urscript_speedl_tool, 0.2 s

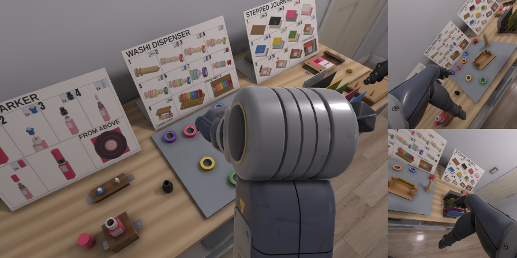R 443 376 391, 0 100 0, -19 0 98, 96, tips 15 -12 123, 21 106 124, 4 106 125, -13 107 122, -28 104 102. L 52 336 212, 0 100 0, 19 0 -98, 96, tips 15 12 123, 21 -106 124, 4 -106 125, -13 -107 122, -28 -104 102. Base. Camera 1507, -3 78 63, 100 3 0

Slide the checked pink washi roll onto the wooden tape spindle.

speedl(in_tool([0.006, -0.002, -0.001, 0.00, 0.00, 0.00]), a=5) # right
rq_move(0) # right
set_thumb([0.000, 0.000, 0.000]) # right
set_index([0.000, 0.000, 0.000]) # right
set_middle([0.000, 0.000, 0.000]) # right
set_ring([0.000, 0.000, 0.000]) # right
set_little([0.000, 0.000, 0.000]) # right
speedl(in_tool([-0.006, 0.002, 0.001, 0.00, 0.00, 0.00]), a=5) # left
rq_move(0) # left
set_thumb([0.000, 0.000, 0.000]) # left
set_index([0.000, 0.000, 0.000]) # left
set_middle([0.000, 0.000, 0.000]) # left
set_ring([0.000, 0.000, 0.000]) # left
set_little([0.000, 0.000, 0.000]) # left
set_base([0.107, 0.242, 0.15])
